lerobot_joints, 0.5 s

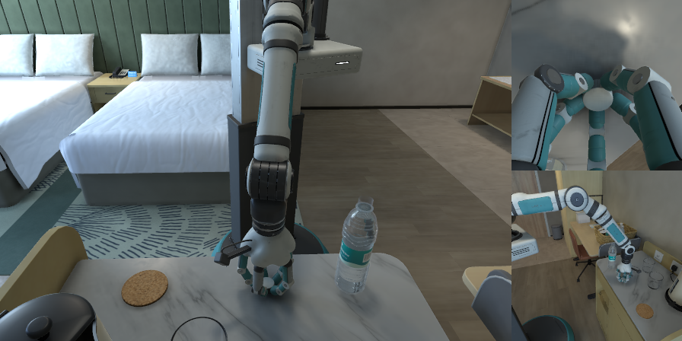R joints 33 73 66 1 40 -166, 620 -348 830, 0 0 -100, -68 74 0, 25, tips 0 -19 146, 19 -6 147, 12 17 147, -12 17 146, -19 -7 146. Torso joints 839. Camera 1043 -572 1362, -79 37 -48, 42 91 0
{"j1.pos": 32.8, "j2.pos": 73.0, "j3.pos": 66.2, "j4.pos": 0.8, "j5.pos": 40.2, "j6.pos": -166.0, "grip.pos": 16, "thumb_x.pos": 0.0, "thumb_y.pos": -19.4, "thumb_z.pos": 145.8, "index_x.pos": 19.2, "index_y.pos": -6.4, "index_z.pos": 146.5, "middle_x.pos": 12.5, "middle_y.pos": 17.3, "middle_z.pos": 146.5, "ring_x.pos": -12.2, "ring_y.pos": 16.9, "ring_z.pos": 146.2, "little_x.pos": -18.5, "little_y.pos": -6.6, "little_z.pos": 146.1, "t1.pos": 839.4}

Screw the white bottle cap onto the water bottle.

{"j1.pos": 32.5, "j2.pos": 61.6, "j3.pos": 75.2, "j4.pos": 0.1, "j5.pos": 41.1, "j6.pos": -168.0, "grip.pos": 6, "thumb_x.pos": 0.0, "thumb_y.pos": -7.9, "thumb_z.pos": 139.4, "index_x.pos": 1.4, "index_y.pos": -0.6, "index_z.pos": 135.9, "middle_x.pos": 1.9, "middle_y.pos": 2.6, "middle_z.pos": 136.6, "ring_x.pos": -1.8, "ring_y.pos": 2.9, "ring_z.pos": 136.5, "little_x.pos": -1.8, "little_y.pos": -0.6, "little_z.pos": 135.9, "t1.pos": 839.5}
